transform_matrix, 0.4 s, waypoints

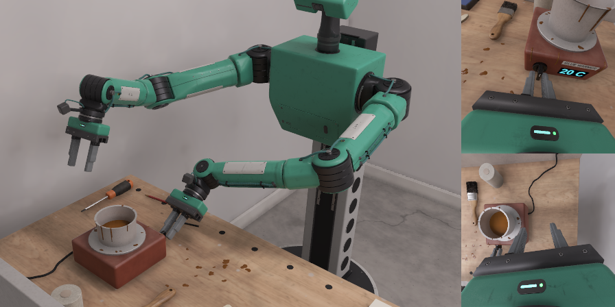R 854 -278 1112, 44 8 -90, 15 -99 -1, 50. L 744 -66 925, 83 0 -55, 0 -100 1, 15. Camera 1622 854 1854, -69 -55 -47, -63 77 2
right matrix: 0.887 0.153 0.437 0.854 0.133 -0.988 0.077 -0.278 0.443 -0.011 -0.896 1.112; gripper: 0.050
left matrix: 0.555 0.003 0.832 0.744 0.007 -1.000 -0.001 -0.066 0.832 0.006 -0.555 0.925; gripper: 0.015

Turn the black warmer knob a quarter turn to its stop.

right matrix: 0.887 0.153 0.436 0.854 0.134 -0.988 0.076 -0.278 0.443 -0.009 -0.897 1.112
left matrix: 0.555 0.003 0.832 0.750 0.005 -1.000 0.000 -0.066 0.832 0.004 -0.555 0.920; gripper: 0.014
